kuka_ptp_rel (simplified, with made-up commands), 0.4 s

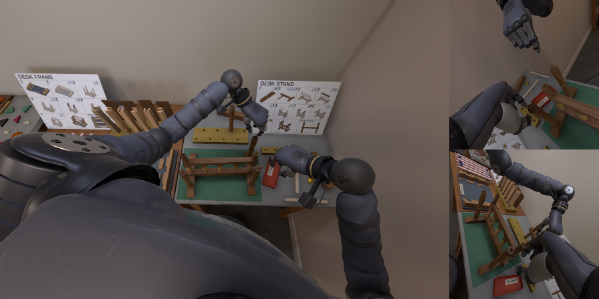R joints 10 20 -29 132 42 -87 -16, 362 -34 294, 4 9 -100, 40 91 9, 10, tips 15 29 124, 15 65 126, 6 44 74, -10 40 66, -21 39 59. L joints 30 22 -27 92 71 -89 -59, 492 94 251, 0 -8 -100, 5 100 -8, 8, tips 14 -31 124, 15 -66 126, 7 -44 66, -10 -42 59, -22 -41 54. Torso joints 912. Base. Head 27 62. Camera 107 29 801, 42 22 -88, 46 -89 0

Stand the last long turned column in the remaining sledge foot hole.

R: PTP_REL {A1 -0.06, A2 0.09, A3 0.11, A4 0.03, A5 0.12, A6 0.05, A7 -0.06}
R: GRIP(9.8)
L: PTP_REL {A1 3.73, A2 3.70, A3 4.85, A4 -8.47, A5 1.78, A6 0.84, A7 -2.09}
L: GRIP(8.7)
L: SET_thumb({thumb_x 0.2, thumb_y 1.0, thumb_z -0.1})
L: SET_middle({middle_x 0.1, middle_y 0.5, middle_z 3.4})
L: SET_ring({ring_x 0.1, ring_y 0.6, ring_z 3.4})
L: SET_little({little_x 0.8, little_y 0.5, little_z 3.0})
